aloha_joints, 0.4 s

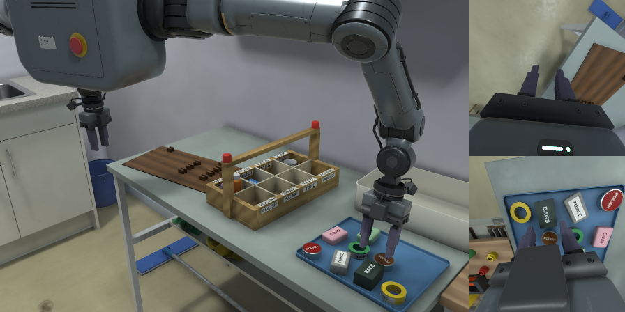R joints 76 92 -127 87 -51 4 -82, 164 -631 87, -20 5 -98, 22 97 0, 51. L joints 78 72 -121 134 -59 -31 54, 234 310 147, -1 0 -100, 100 -2 -1, 34. Torso joints 564. Base. Camera -674 -751 666, 79 46 -40, 49 -87 -3
[1.356, 1.251, -2.107, 2.336, -1.037, -0.536, 0.938, 0.37, 1.335, 1.610, -2.224, 1.526, -0.891, 0.075, -1.425, 0.54, 0.564, 0.000, 0.000, 0.000]

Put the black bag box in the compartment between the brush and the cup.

[1.356, 1.251, -2.107, 2.336, -1.037, -0.536, 0.938, 0.37, 1.244, 1.555, -2.295, 1.505, -0.727, 0.092, -1.379, 0.54, 0.564, 0.000, 0.000, 0.000]
